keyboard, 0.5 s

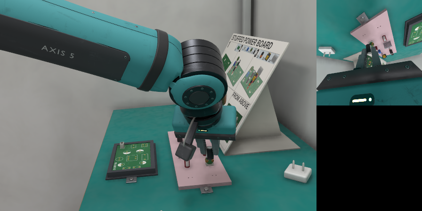R 86 271 551, 16 82 55, -96 -1 29, 15. Camera 344, -2 29 96, 100 8 0

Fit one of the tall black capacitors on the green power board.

> a52 r9 w41 e27 x6
